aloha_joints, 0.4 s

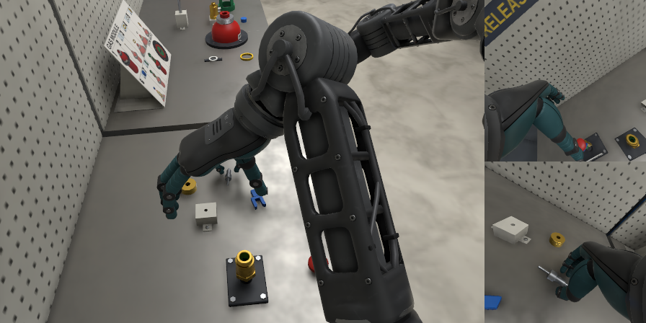R joints 8 63 -37 82 53 -24 26, 496 -482 883, 2 11 -99, 99 -11 0, 29, tips 16 25 124, 24 68 125, 6 68 125, -10 40 66. L joints 63 10 -51 108 29 -115 60, 509 -12 1300, 0 0 -100, -100 0 0, 96, tips 15 12 123, 21 -106 124, 4 -106 125, -13 -107 122. Torso joints 545. Base. Camera 486 322 1669, -3 -73 -69, -100 8 -5
[1.097, 0.172, -0.893, 1.892, 0.502, -2.011, 1.044, 1.00, 0.015, 0.012, 0.123, 0.021, -0.106, 0.124, 0.004, -0.106, 0.125, -0.013, -0.107, 0.122, 0.136, 1.097, -0.651, 1.423, 0.919, -0.413, 0.461, 0.30, 0.016, 0.025, 0.124, 0.024, 0.068, 0.125, 0.006, 0.068, 0.125, -0.010, 0.040, 0.066, 0.545, 0.000, 0.000, 0.000]

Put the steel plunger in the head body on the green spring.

[1.096, 0.172, -0.893, 1.892, 0.503, -2.011, 1.044, 1.00, 0.015, 0.012, 0.123, 0.021, -0.106, 0.124, 0.004, -0.106, 0.125, -0.013, -0.107, 0.122, 0.141, 1.072, -0.656, 1.398, 0.906, -0.404, 0.455, 0.30, 0.016, 0.025, 0.124, 0.024, 0.068, 0.126, 0.006, 0.068, 0.125, -0.010, 0.040, 0.066, 0.544, 0.000, 0.000, 0.000]
